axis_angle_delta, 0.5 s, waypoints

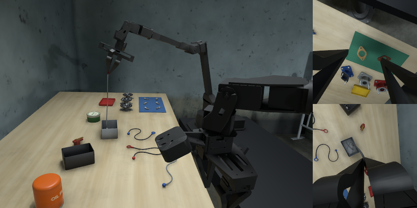R 557 -419 283, 38 3 -93, 92 -10 37, 3. L 348 225 175, -1 -4 -100, -6 100 -4, 66. Camera 523 542 466, -17 -93 -32, -99 17 4

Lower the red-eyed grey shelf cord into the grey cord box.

right position: 0.2 0.8 -19.2; rotation: -0.09 1.00 0.02 14.1; gripper: 0.0
left position: 0.0 0.0 0.0
